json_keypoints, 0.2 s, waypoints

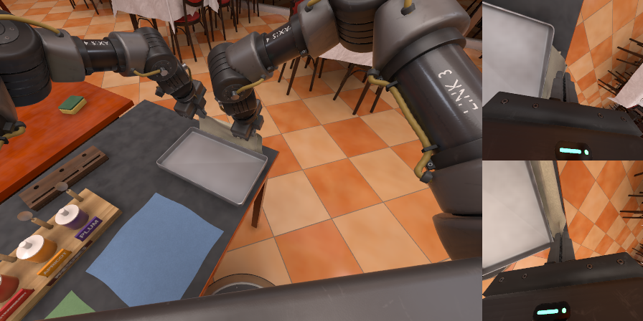R 585 -100 125, 35 -24 -90, 76 -48 43, 2. L 698 60 123, 34 -25 -91, 76 -49 42, 2. Base. Head -7 53. Camera 124 -9 585, 60 -7 -80, -12 -99 0
{"right": {"points": [543.2, -71.0, 233.5, 577.0, -94.9, 120.3, 593.9, -105.5, 129.8]}, "left": {"points": [656.3, 89.3, 231.6, 706.1, 54.3, 127.6, 689.2, 65.1, 118.3]}, "base": [0.0, 0.0, 0.000], "head": [-0.121, 0.919]}

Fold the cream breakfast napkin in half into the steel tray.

{"right": {"points": [528.8, -61.8, 227.6, 562.1, -85.6, 114.2, 579.7, -96.6, 124.0]}, "left": {"points": [642.9, 99.9, 226.1, 692.8, 64.6, 122.2, 675.2, 75.9, 112.5]}}
